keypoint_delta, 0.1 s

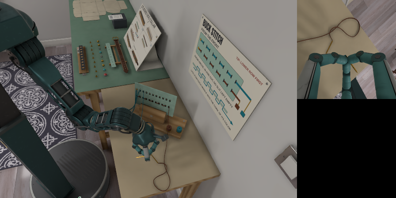R 31 791 400, 18 94 -30, -81 -3 -58, 1, tips 0 -7 136, 10 6 136, -7 4 136. Base. Camera 889, 3 74 67, 100 -4 0

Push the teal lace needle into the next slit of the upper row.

R502466466510485468519484472t500511491i483490487m515492487 B500500500
